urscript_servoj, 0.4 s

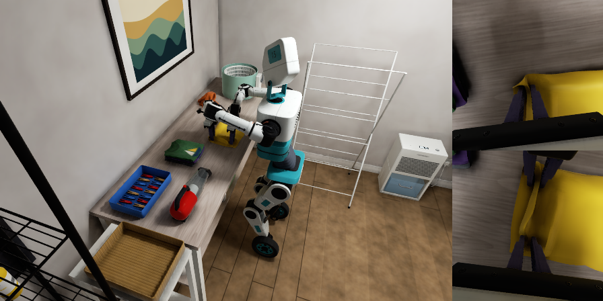R joints 81 15 -87 117 79 -95 99, 331 -6 15, 7 0 -100, 3 -100 0, 15. L joints 107 4 -120 78 -61 68 64, 471 -1 15, -6 -1 -100, 3 -100 1, 16. Torso joints 336. Base. Camera -175 1373 1111, 29 -73 -62, -93 -37 0
servoj([1.4151, 0.2655, -1.5232, 2.0339, 1.3708, -1.6590, 1.7279]) # right
rq_move(224) # right
servoj([1.8711, 0.0680, -2.1013, 1.3574, -1.0691, 1.1833, 1.1191]) # left
rq_move(224) # left
set_torso([0.336])
set_base([0.000, 0.000, 0.0000])

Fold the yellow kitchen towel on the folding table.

servoj([1.4084, 0.2866, -1.5270, 2.0419, 1.3712, -1.6564, 1.7166]) # right
rq_move(240) # right
servoj([1.8524, 0.0511, -2.0976, 1.3264, -1.0626, 1.1869, 1.1093]) # left
rq_move(241) # left
set_base([0.000, 0.000, 0.0003])
